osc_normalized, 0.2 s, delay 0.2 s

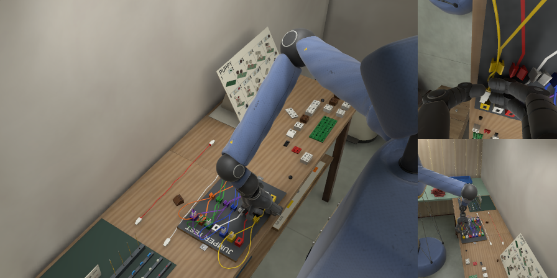R 523 -285 22, -3 -42 -90, 96 24 -15, 5, tips 0 -15 160, 15 11 158, -15 14 162. Base. Camera -80 654 1445, 49 -52 -69, -73 -68 -1

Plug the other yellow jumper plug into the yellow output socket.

[0.005, -0.014, 0.000, 0.000, 0.000, 0.000, 1.00, 0.000, 0.000, 0.000, 0.000, 0.000, 0.000, 0.000, 0.000, 0.000, 0.000, 0.000, 0.000]
